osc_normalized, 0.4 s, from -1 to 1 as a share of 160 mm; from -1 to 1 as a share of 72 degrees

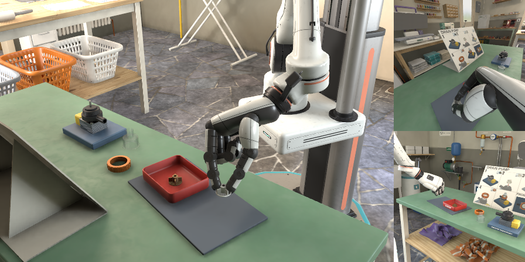R 505 465 861, 40 47 -79, 76 -65 0, 1, tips 21 48 176, 23 77 178, 9 63 91, -14 59 81, -31 59 73. Camera 798 1101 1355, -31 -82 -47, -93 36 -2

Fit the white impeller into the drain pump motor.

[0.171, -0.427, 0.230, 0.002, 0.000, -0.133, 1.00, 0.000, 0.000, 0.000, 0.000, 0.000, 0.000, 0.000, 0.005, -0.008, -0.002, 0.007, -0.005, -0.003, 0.006, -0.004]
